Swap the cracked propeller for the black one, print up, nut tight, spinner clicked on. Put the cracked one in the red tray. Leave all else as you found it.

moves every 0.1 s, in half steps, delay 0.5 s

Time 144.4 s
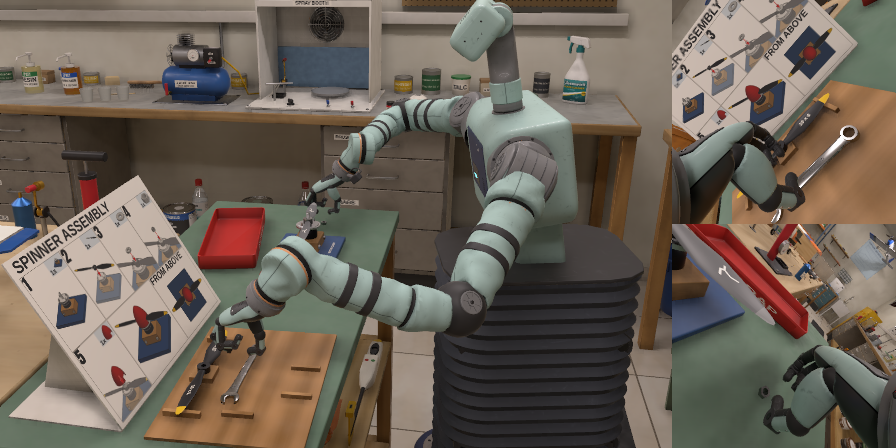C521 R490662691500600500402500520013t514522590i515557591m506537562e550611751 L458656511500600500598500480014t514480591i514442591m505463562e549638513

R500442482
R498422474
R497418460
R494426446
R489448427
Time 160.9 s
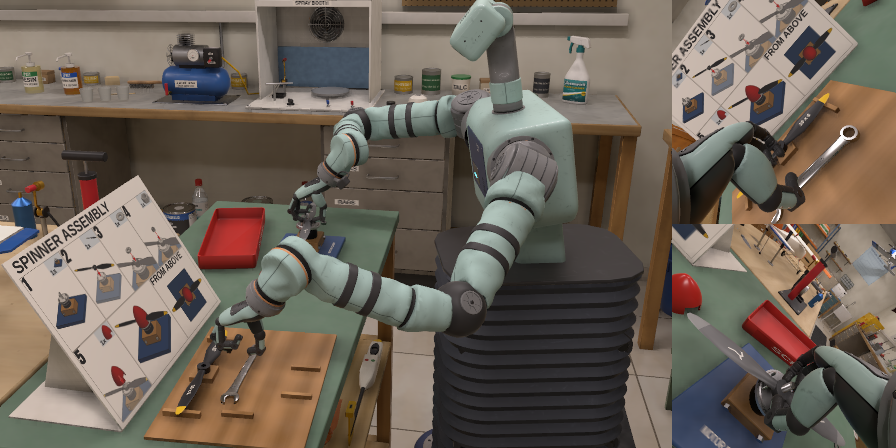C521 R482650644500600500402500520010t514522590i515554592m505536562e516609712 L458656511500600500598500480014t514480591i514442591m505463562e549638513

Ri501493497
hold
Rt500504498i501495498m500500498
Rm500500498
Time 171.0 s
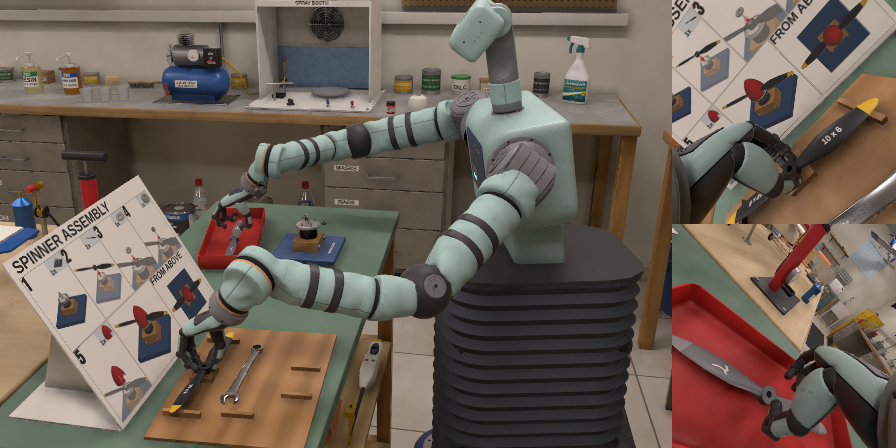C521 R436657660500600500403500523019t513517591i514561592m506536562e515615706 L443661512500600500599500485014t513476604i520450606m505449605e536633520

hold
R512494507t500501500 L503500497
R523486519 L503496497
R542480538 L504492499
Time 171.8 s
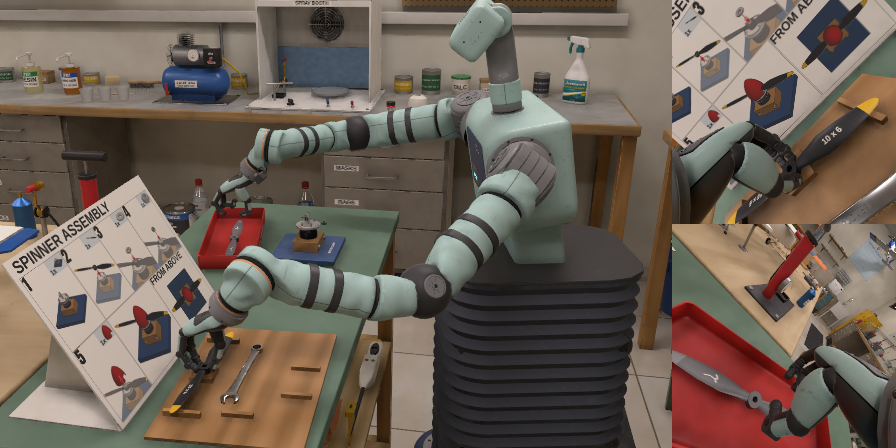C521 R438650662500600500403500524019t513517591i514561592m506536562e515612709 L443661512500600500599500485014t513476604i520450606m505449605e536633520

R574500573501498498500 L512476497
R574506573 L509482496
R572516572500498498500 L505490497
R564532565500498498500
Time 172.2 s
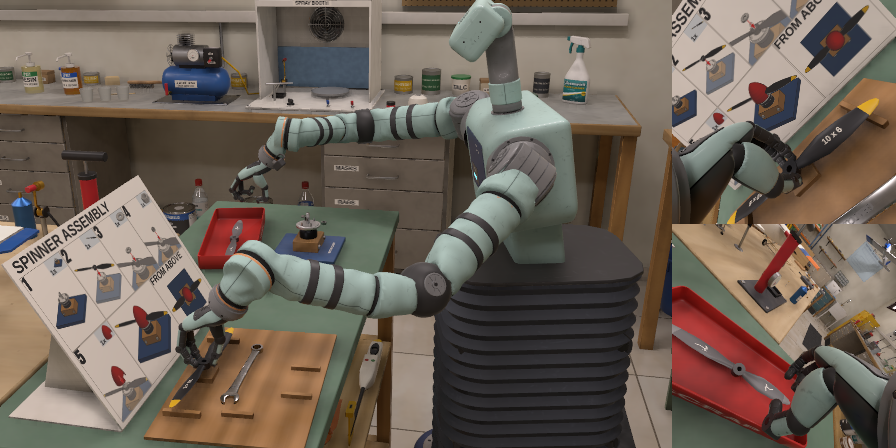C521 R450646674499600500403499522019t513518591i514561592m506536562e524611728 L443657512500600500599500485014t513476604i520450606m505449605e536632519

R555548559 L504500499
R541556546
R530556532501498498500 Lt502486496
R518544516
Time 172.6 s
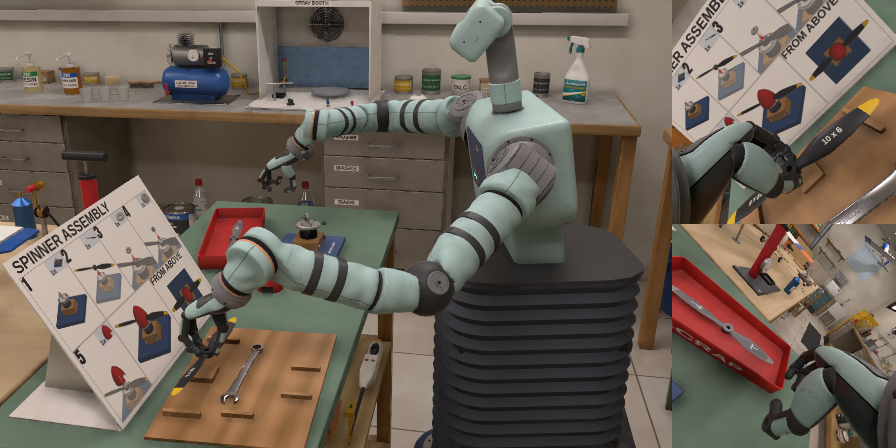C521 R466646691499600500402499521019t513518591i514561592m506536562e540608745 L444652511500600500599500485014t513476604i520450606m505449605e537631518

R509526504
R504512499
hold
hold
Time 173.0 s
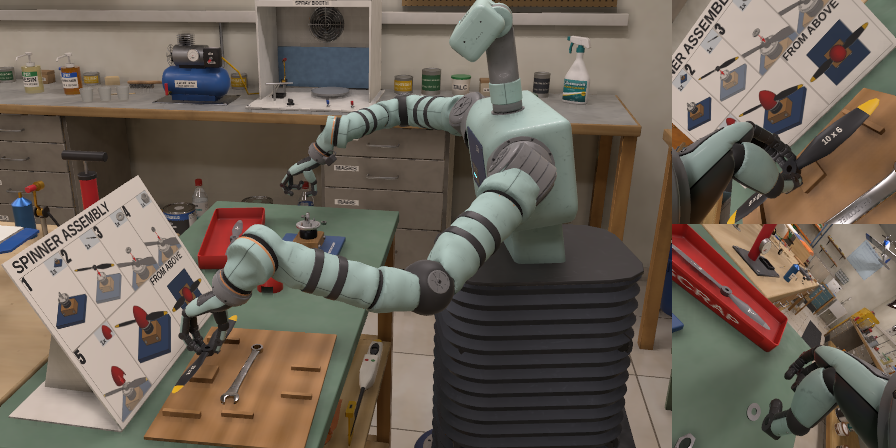C521 R477657703499600500402499520019t513518591i514561592m506536562e553608753 L445652511500600500599500485014t513476604i520450606m505449605e537631518

hold
hold
hold
hold
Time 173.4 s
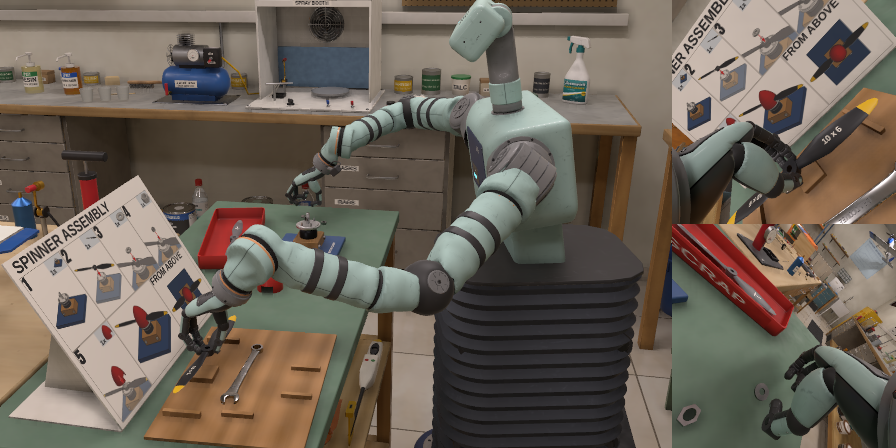C521 R478662705500600500402500519019t513518591i514561592m506536562e554610753 L445652511500600500599500485014t513476604i520450606m505449605e537631518

R501500496
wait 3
L507498511
L513494528
L520486551
L525480572
L528478584
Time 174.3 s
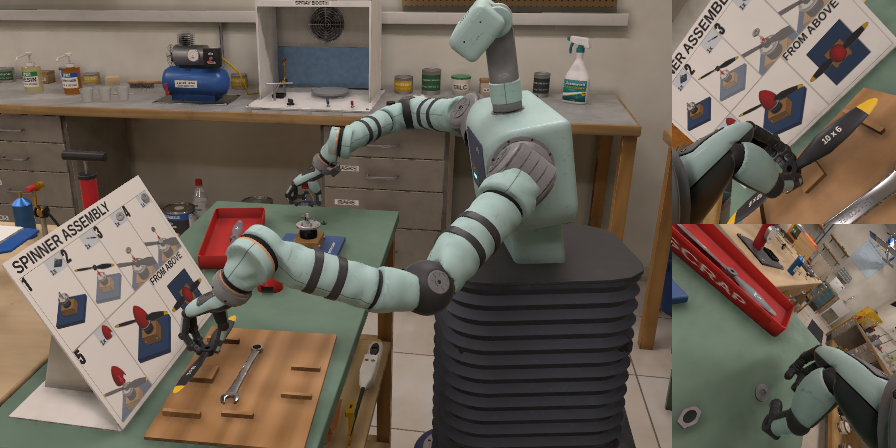C521 R478662704500600500402500519019t513518591i514561592m506536562e553610753 L445652511500600500599500485014t513476604i520450606m505449605e537631518

L529476590502498500500e490516521
L532476591e486512526
L532476593e481506525
L530480594
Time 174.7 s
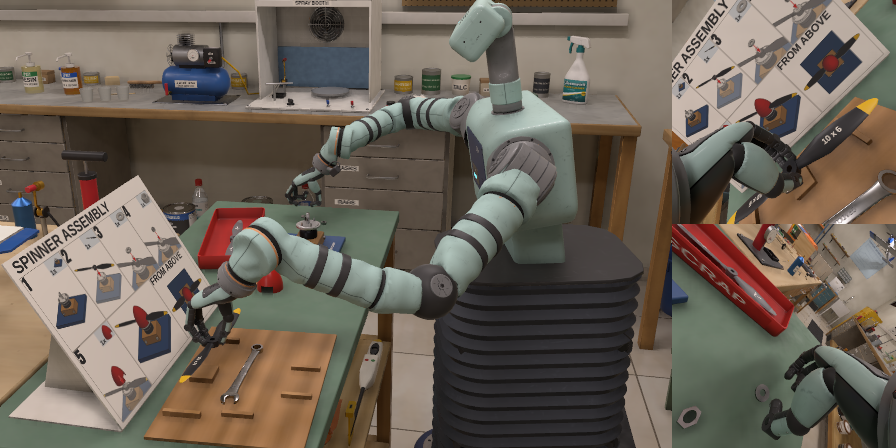C521 R478662704500600500402500519019t513518591i514561592m506536562e553610753 L447649520500600500599500485014t513476604i520450606m505449605e539634518

L530482594
L532482593
L532484593
L530484594e461496544
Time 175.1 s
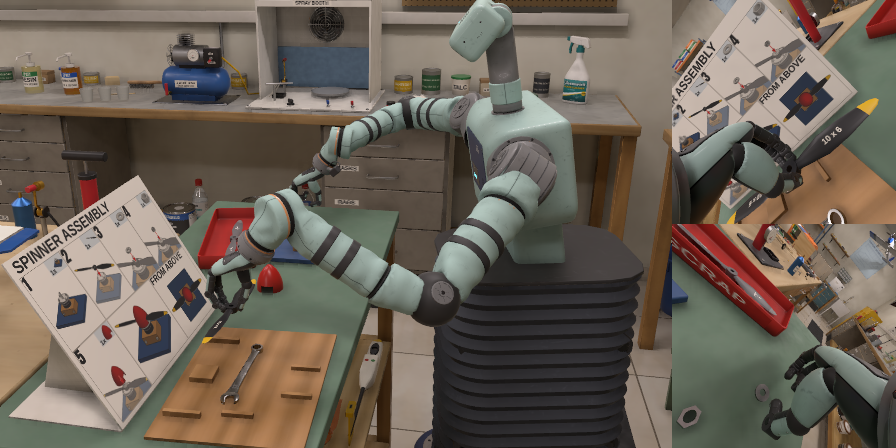C521 R478662704500600500402500519019t513518591i514561592m506536562e553610753 L453644540499600500599501486013t513476604i520450606m505449605e539637520

L530484594501498498500e458494551
L532488595e458490551
L532490593e459488553
L532490593e460488557
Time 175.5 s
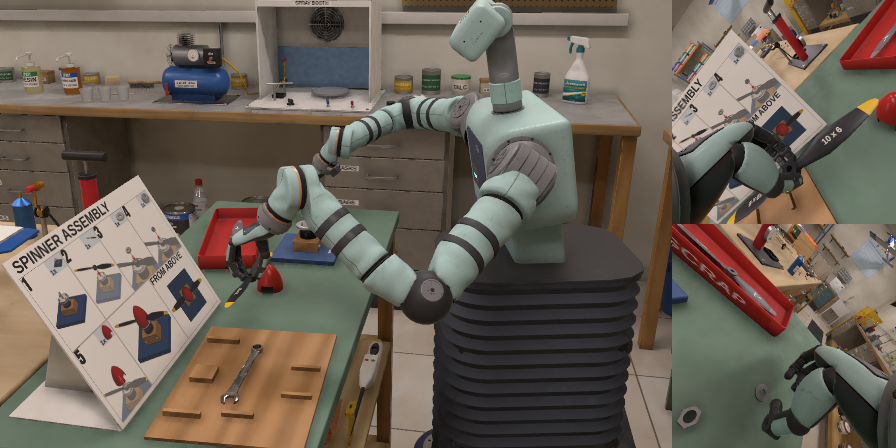C521 R478662704500600500402500519019t513518591i514561592m506536562e553610753 L460640562499600500599501486013t513476604i520450606m505449605e535637524

L532490593e459484563
L532492593e462484566
L532494593e463482570
L532496593500498500500e466482576
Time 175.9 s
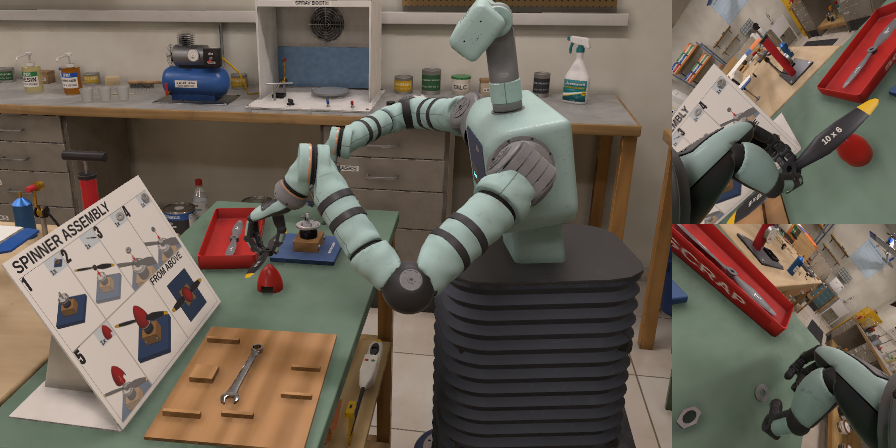C521 R478662704500600500402500519019t513518591i514561592m506536562e553610753 L466637583500600500599500488013t513476604i520450606m505449605e528636533

L532500593e472484581
L532502593
L534506593
L530506583
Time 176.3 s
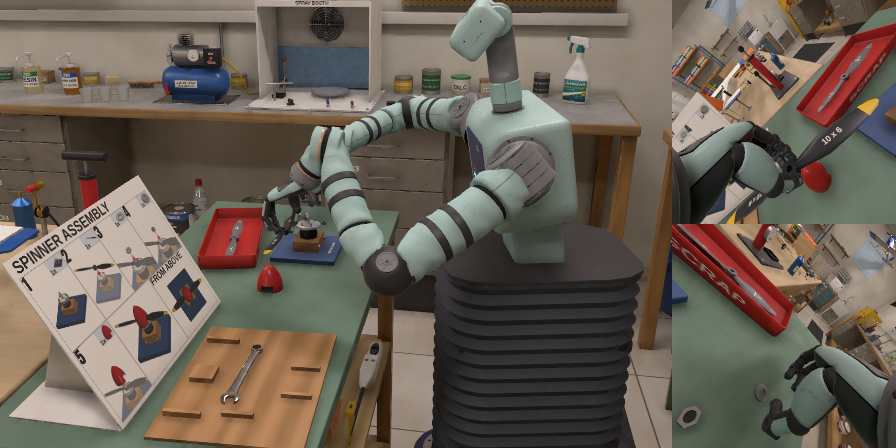C521 R478662704500600500402500519019t513518591i514561592m506536562e553610753 L472635605500600500599500488013t513476604i520450606m505449605e520632545

L525508572e497500575
L516512552
L507514531502500501500
L502514516i499507497m500506498
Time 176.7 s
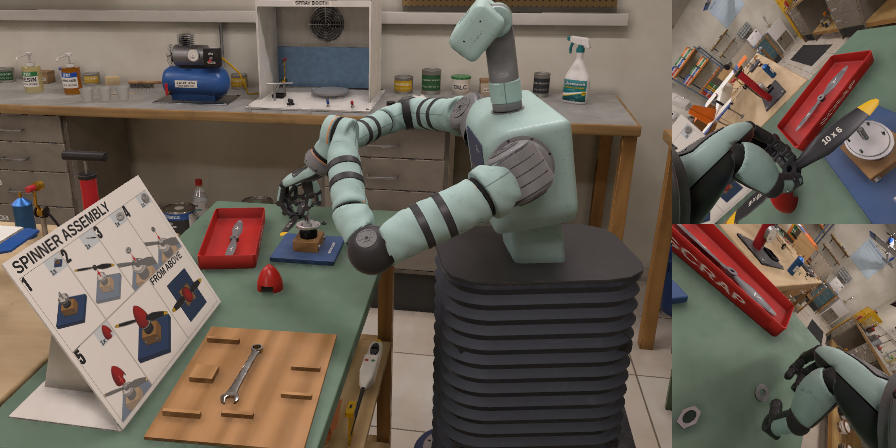C521 R478662704500600500402500519019t513518591i514561592m506536562e553610753 L479635626500600499599500489013t513476604i520450606m505449605e515628561

L500512510
L499510504
L500506502e496488507
hold
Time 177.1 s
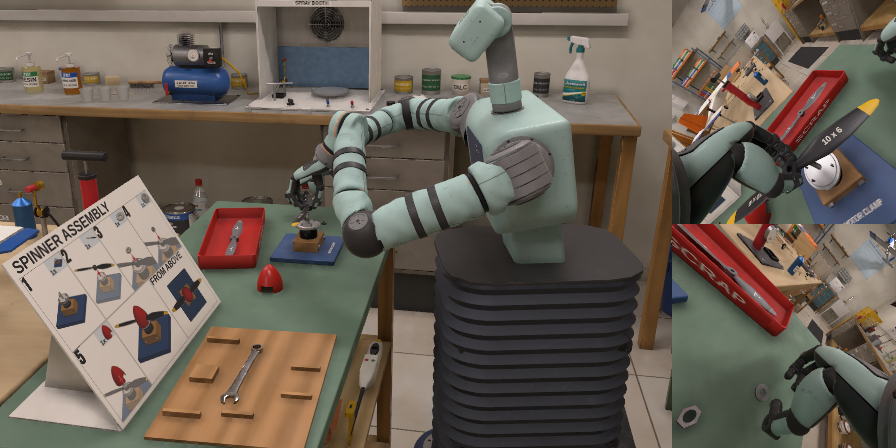C521 R478662705500600500402500519019t513518591i514561592m506536562e553610753 L482637641500600499599500488013t513476604i520450606m505449605e515628572

hold
hold
L505502497500498500500
L505502497500496500500
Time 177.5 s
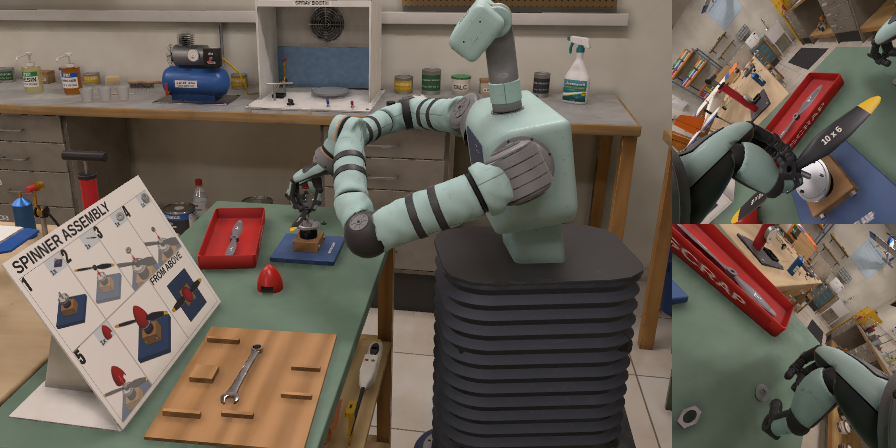C521 R478662704500600500402500519019t513518591i514561592m506536562e553610753 L481640644500600500599500488013t513476604i520451605m506449605e515628573

L504504499500494500500
L504504499500494500500
L505506497
L505508497
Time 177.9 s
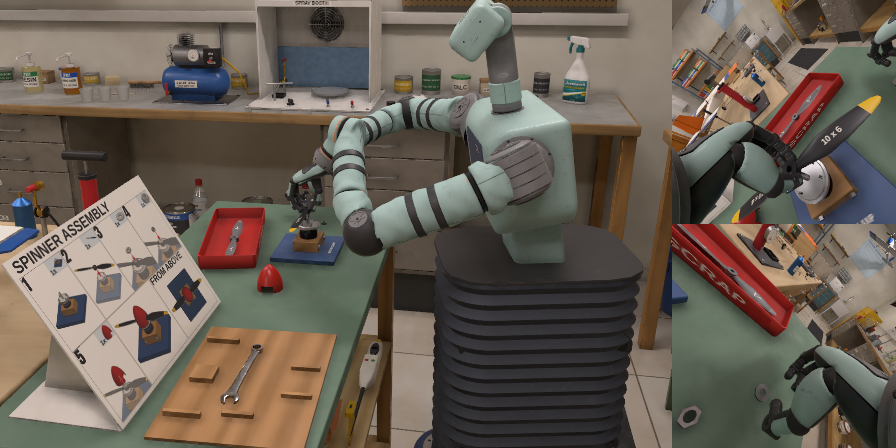C521 R478662704500600500402500519019t513518591i514561592m506536562e553610753 L481640644500600500599500489013t513476604i520451605m506449605e515628573

L505508497
L505510497
L503512497
hold
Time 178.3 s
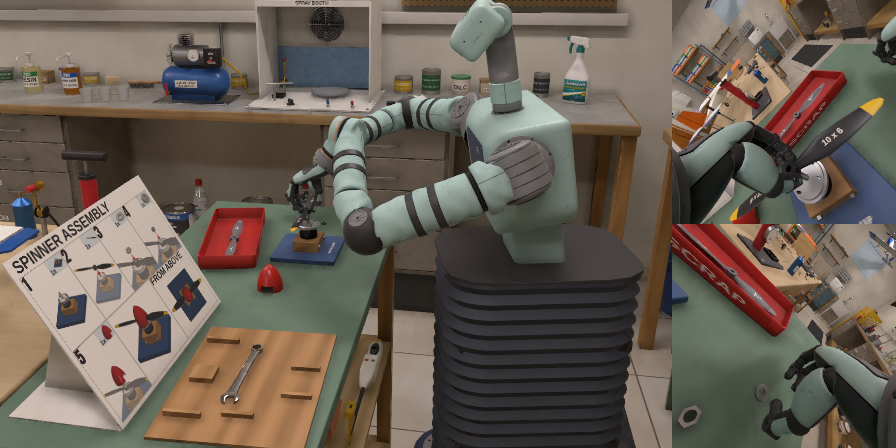C521 R478662704500600500402500519019t513518591i514561592m506536562e553610753 L481640644500600500600500493013t513475604i520451605m506448605e515628573

L505510497
hold
hold
L505506497
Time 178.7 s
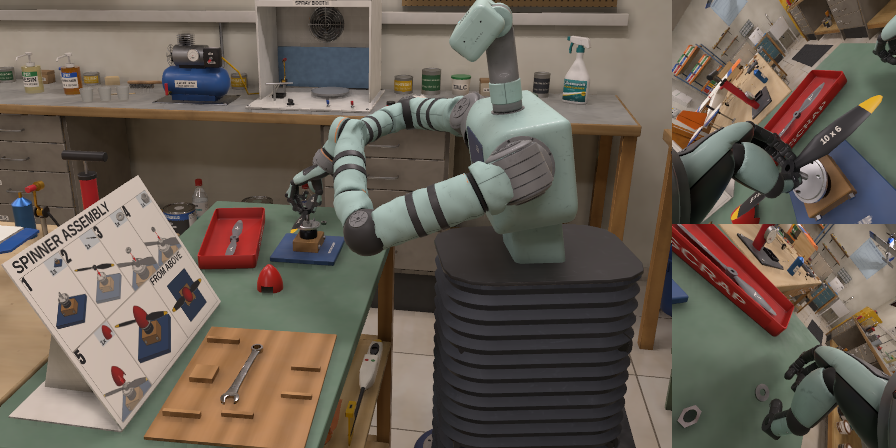C521 R478662704500600500402500519019t513518591i514561592m506536562e553610753 L481641644500600500600500492013t513475604i520451605m506448606e515628573

L505504497
L503502497
L505500497
L510500498500498508500
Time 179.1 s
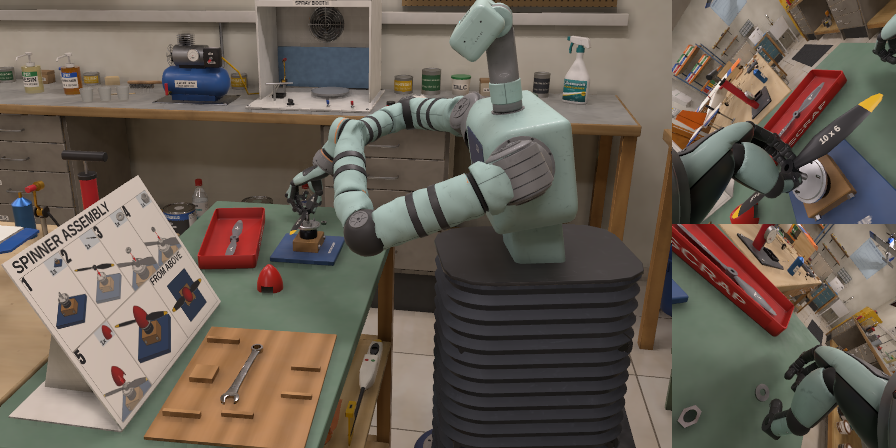C521 R478662704500600500402500519019t513518591i514561592m506536562e553610753 L481641644500600500600500493013t513475604i520451605m506448606e515628573

L512502497500496516500
L509502496499498513500
hold
L505502497
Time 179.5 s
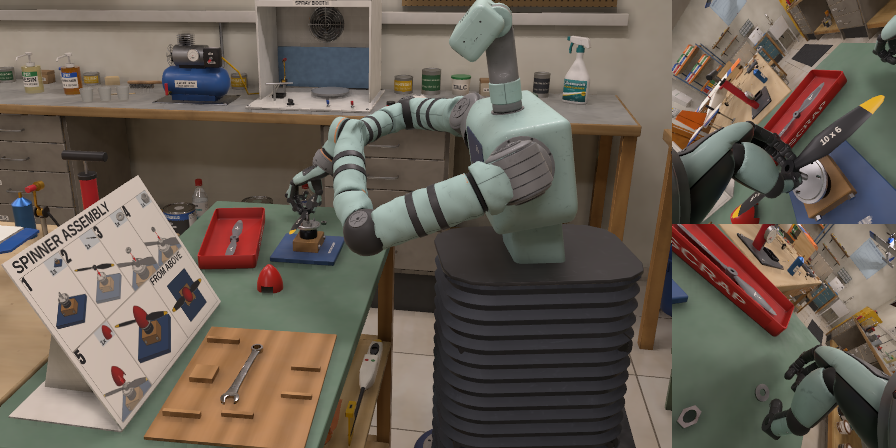C521 R478662704500600500402500519019t513518591i514561592m506536562e553610753 L481641644500600500600500493013t513475604i520451605m506448606e515628573

L503504497
L503504497
L505504497
hold
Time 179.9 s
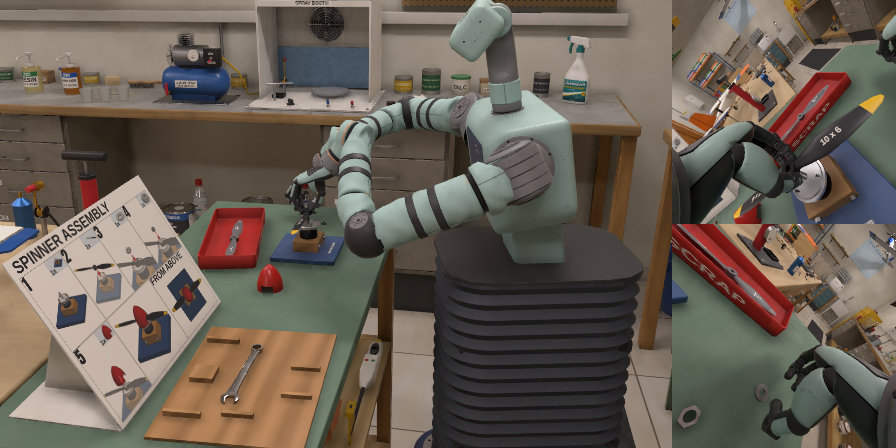C521 R478662704500600500402500519019t513518591i514561592m506536562e553610753 L482641644492600499599508494013t513475604i520451605m506448606e515629573

L503502497
L503502497i498506498m499508497
hold
hold
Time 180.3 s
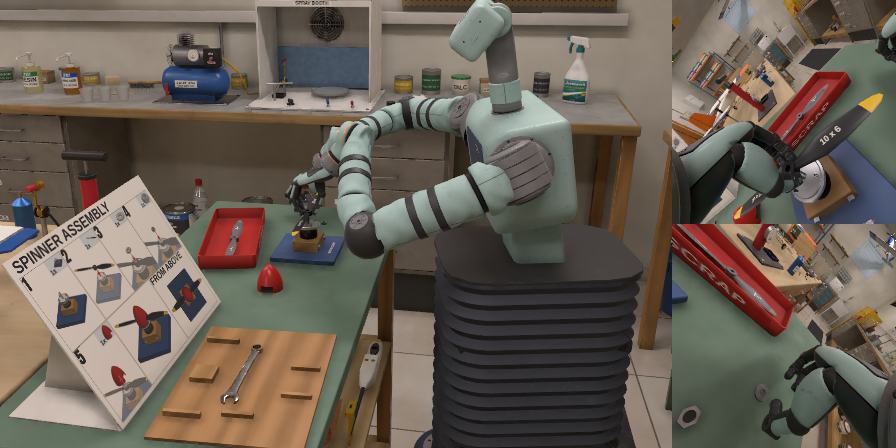C521 R478662704500600500402500519019t513518591i514561592m506536562e553610753 L482642644492600499599508494013t513475604i520451605m506448606e516630573

hold
hold
L505500497
hold
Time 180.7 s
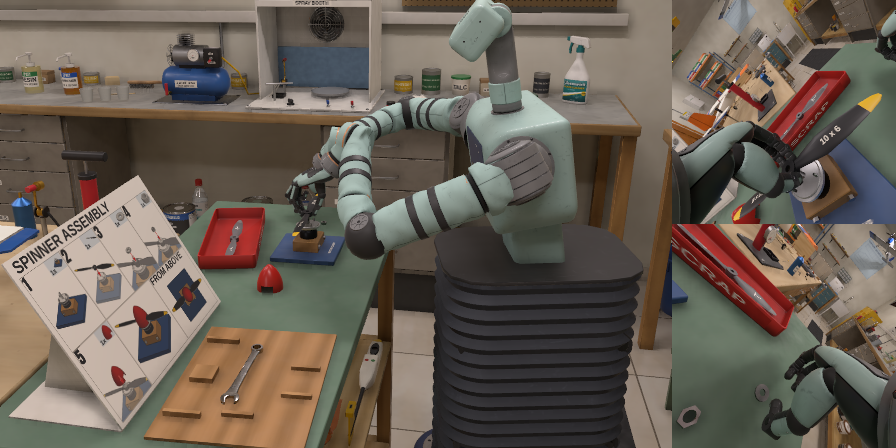C521 R478662704500600500402500519019t513518591i514561592m506536562e553610753 L482642644492600499599508494013t514475604i520450605m505448606e516630573

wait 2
L505504497
L505508497
L505510497500502500500
L505512497
L505514495500502500500
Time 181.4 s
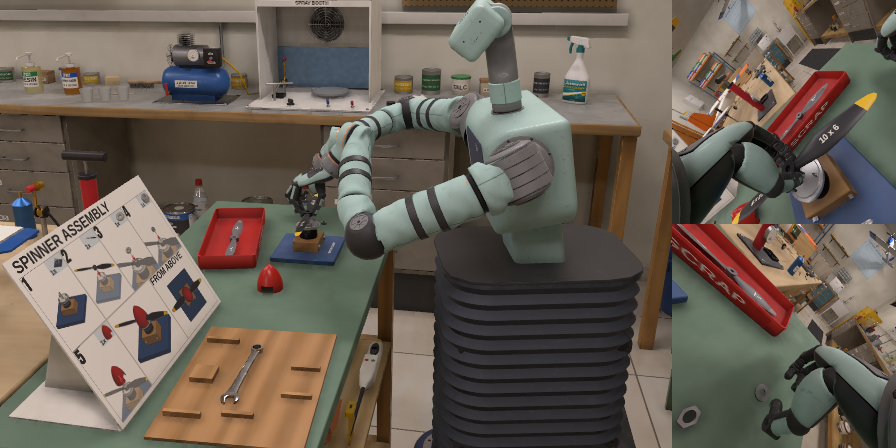C521 R478662704500600500402500519019t513518591i514561592m506536562e553610753 L482642644492600499599508494013t514475604i520450605m505448606e516630573

L505512495t499487496
L503510497
L503510497
L505508497
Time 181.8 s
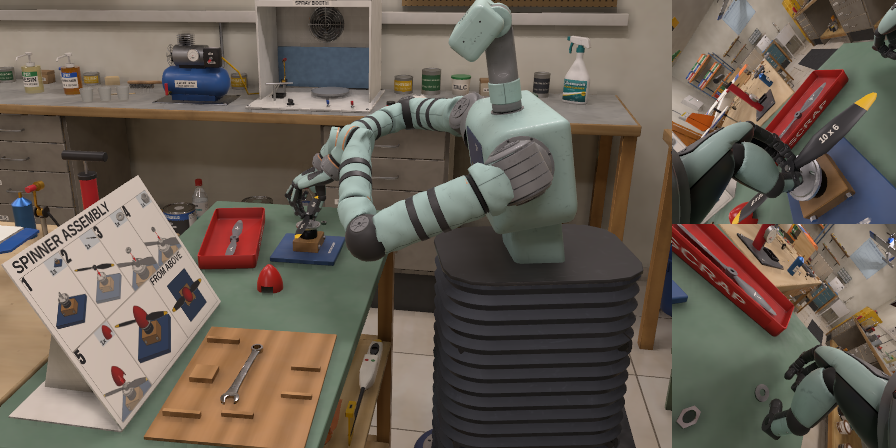C521 R478662704500600500402500519019t513518591i514561592m506536562e553610753 L482644644492600499599508493013t514475604i520450605m505448606e516631572

hold
L503506497
hold
hold
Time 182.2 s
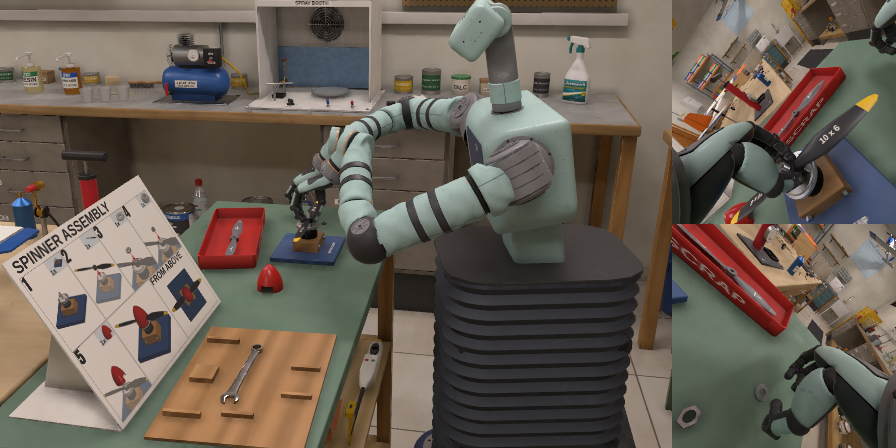C521 R478662704500600500402500519019t513518591i514561592m506536562e553610753 L482647644492600499599508492013t513475604i520450605m505448606e517632571

Lt500494498i499503499m500505498
L503504495t500501500i500501500m500501500
Li500499500m500499500
L505502497t500502500i500498500m500498500
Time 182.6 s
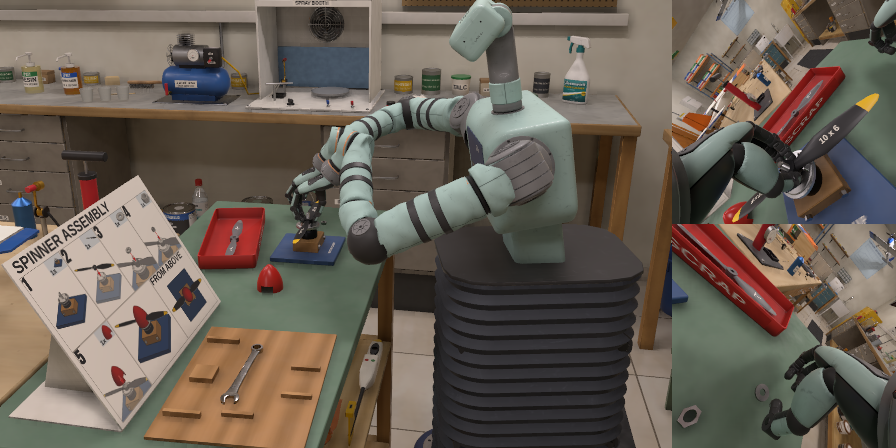C521 R478662704500600500402500519019t513518591i514561592m506536562e553610753 L482647644492600499599508492013t513474604i520450605m505448606e517632572

L505498497t500503500m500498499
L503492497i500498500m500497500
L503482497t499509501i500490500m500491500
L505472497t499509501i500488500m500490500
L505464497t499507500
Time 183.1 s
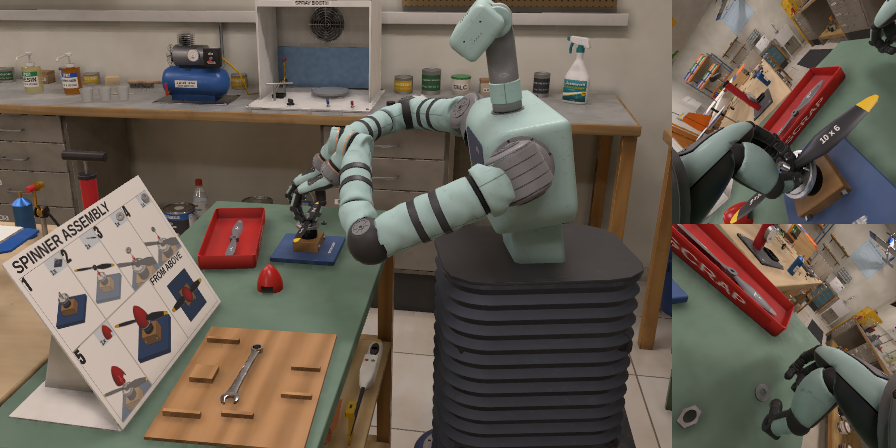C521 R478662704500600500402500519019t513518591i514561592m506536562e553610753 L482647644492600499599508492015t514475604i520448606m505446606e517632571

L503460497t500503500i500496500
L503468497
L503480497
L505488497
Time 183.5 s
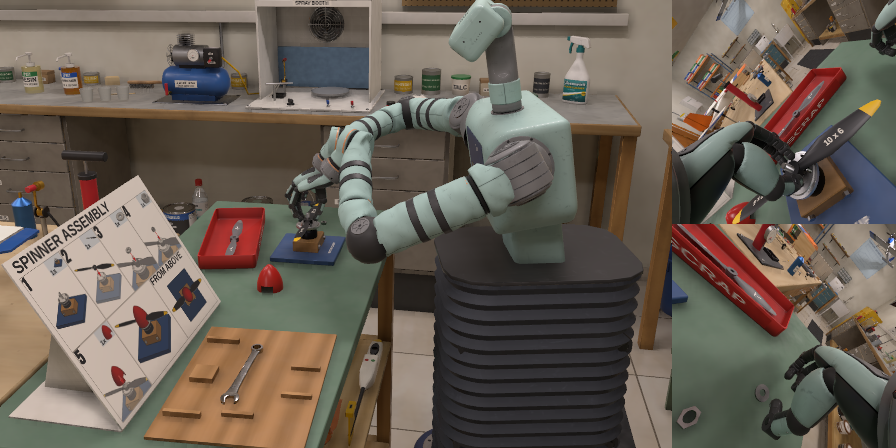C521 R478662704500600500402500519019t513518591i514561592m506536562e553610753 L482644644492600499599508492027t513481604i520442606m505440606e516631572

L505496497
hold
hold
hold
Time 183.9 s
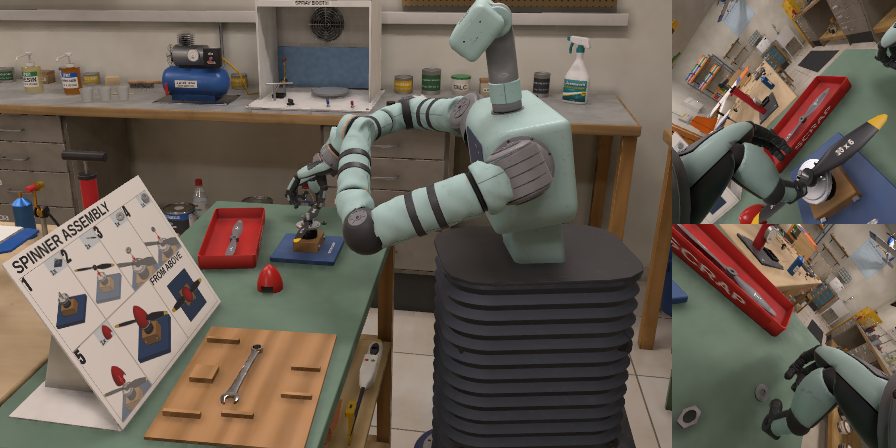C521 R478662704500600500402500519019t513518591i514561592m506536562e553610753 L482637644492600499599508492038t513486605i520436606m505435606e514627574

Lt500503501i499496501m500504498
Lt500510501i498488501m499517489
Lt500518500i496481500m499524476
Lt500520498i495481497m500523465
Lt500515498i495488497m501512470
Li498495498m500504482
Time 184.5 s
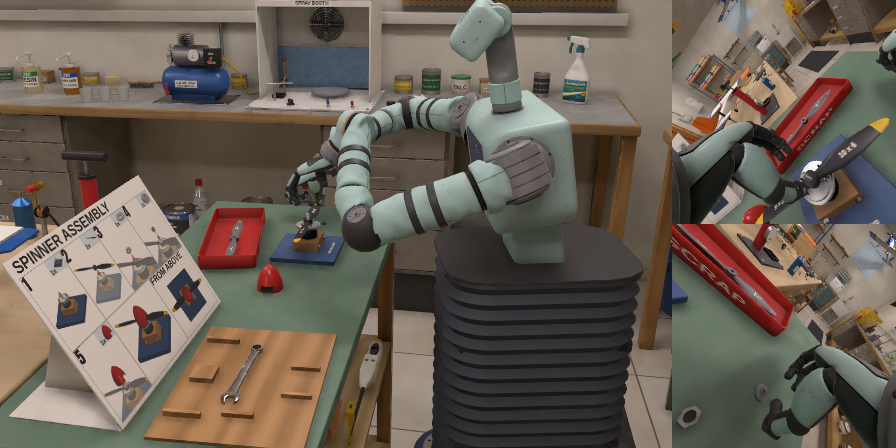C521 R478662704500600500402500519019t513518591i514561592m506536562e553610753 L482636644492600499599508492038t513486605i520435606m505435606e514626574

Lt500504499i498496499m501502494
Lm500500497
hold
L507500496t500497501i499506501
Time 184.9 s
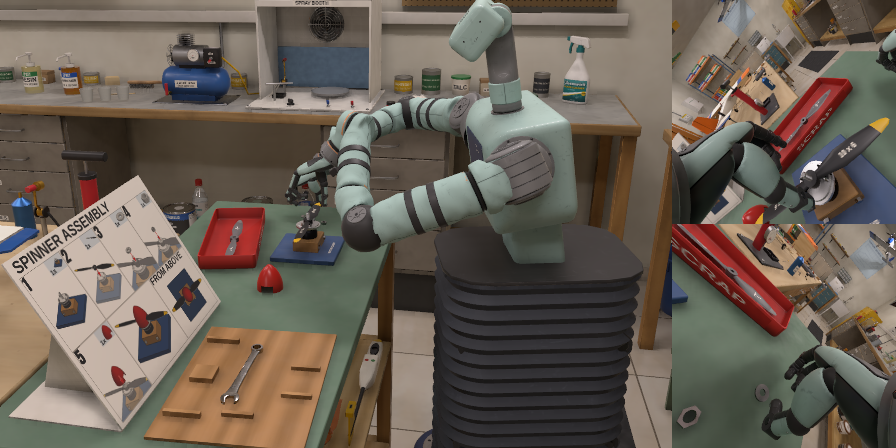C521 R478662704500600500402500519019t513518591i514561592m506536562e553610753 L482636644492600499599508492054t512505605i515415605m504462575e514626574

L515494494t500492501i500512496e497488503
L522490491t500490498i500516490e490476494
L529488473t500488493i500513487e485462473
L527488450500502500500t500488488i500510491e484450448
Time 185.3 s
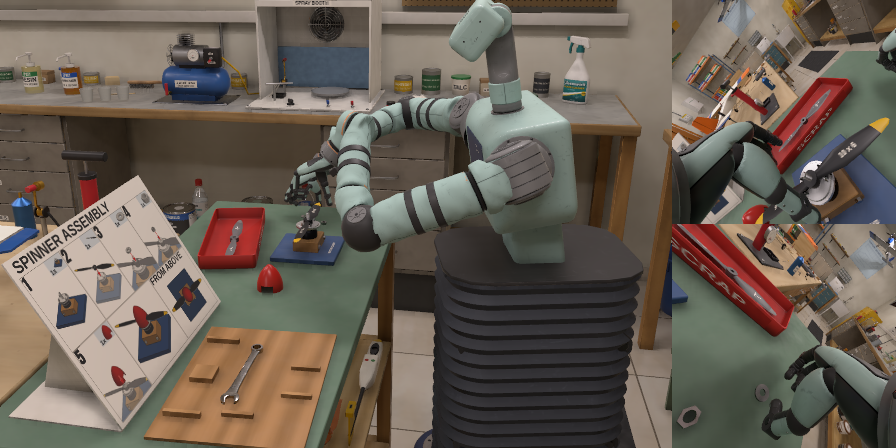C521 R478662704500600500402500519019t513518591i514561592m506536562e553610753 L482636644492600499599508492060t512511603i513411604m505464563e514626574

L511496424501502498500t500490488i501510496e492458422
L491506401501502496500t501489492i502509499e507494408
L480512388499504496500t501490497i501505500e524528408
L475516385t501493499i501504500e536540409
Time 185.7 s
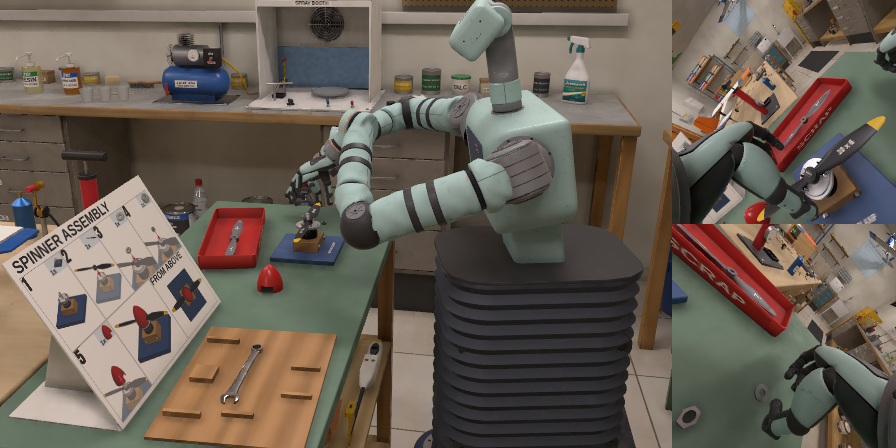C521 R478662704500600500402500519019t513518591i514561592m506536562e553610753 L485634643492600499599508492043t512501603i513427598m505463563e512621569

L476516387500502498500t500497500i500502500e546538415
L476518387500504498500e551534420
L475520385500504498500t500499500e555528426
L473520385500502498500i500501500e556522433
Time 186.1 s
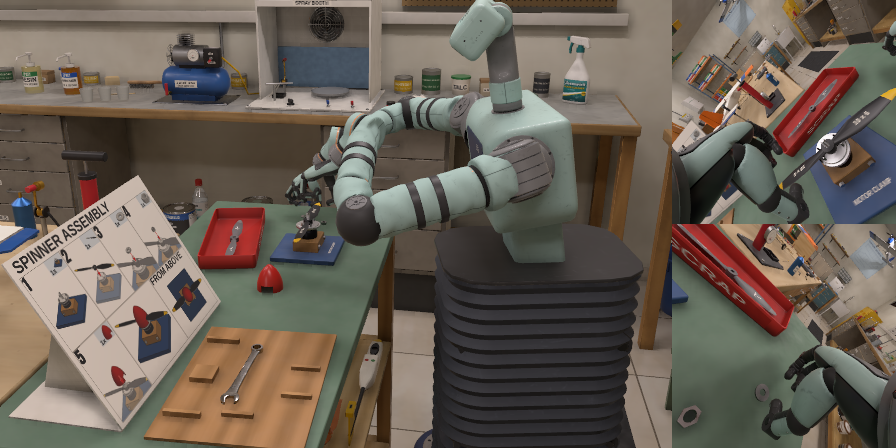C521 R478662704500600500402500519019t513518591i514561592m506536562e553610753 L486634625492600500599508490023t513487591i514439592m505463563e514619547

L473520385500502498500t500498499i500503499m500500499e556516442
L476522387500502498500i499500500m501500500e554512448
L476524387500502498500t501498500i500499500e552508457
L474524387498504499500e548506466
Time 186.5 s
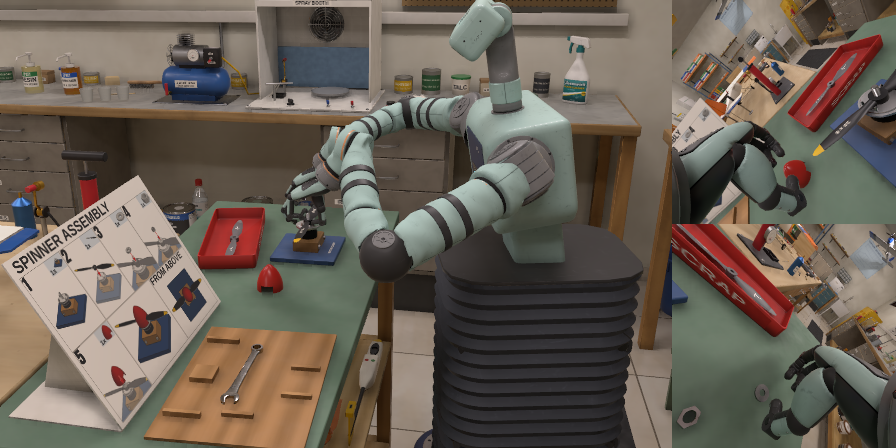C521 R478662704500600500402500519019t513518591i514561592m506536562e553610753 L480638600494600500599506487017t513483591i514442592m505463563e527626526

L476524387t500499500e541504474
L476524387500502498500m499500500e532504480
L476526387500504498500e524504486
L476526389e517504492
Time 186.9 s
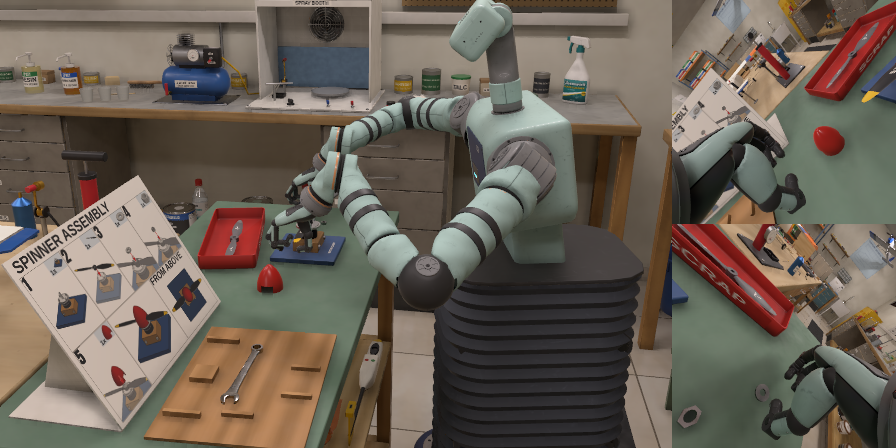C521 R478662704500600500402500519019t513518591i514561592m506536562e553610753 L474642575496600501599504485015t514481590i514443591m505463562e542628512

L476528389498502500500e508504498
L476528389498502499500e497502503
L477528394500504498500
L478528405
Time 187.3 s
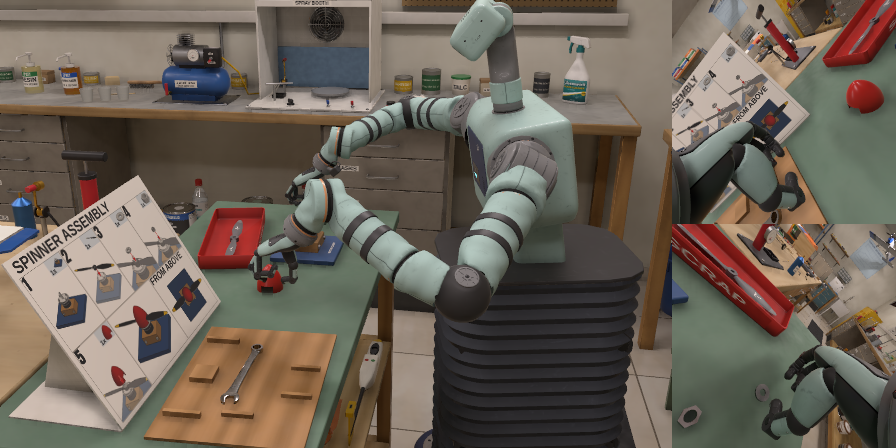C521 R478662704500600500402500519019t513518591i514561592m506536562e553610753 L467647550498600501598502483014t514479590i514442592m505463563e552629505

L484520430
L492514457
L497508480
L501502496498500500500
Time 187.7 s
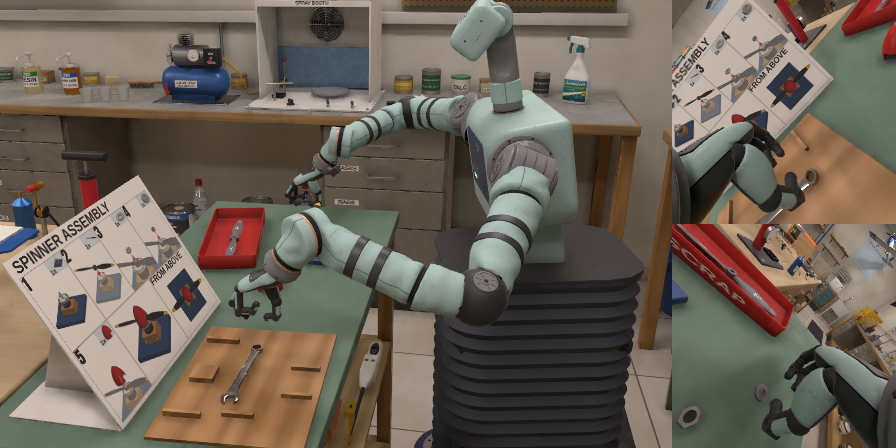C521 R478662704500600500402500519019t513518591i514561592m506536562e553610753 L462653525500600501598501480014t514479590i514442592m505463562e555629504

hold
hold
hold
hold
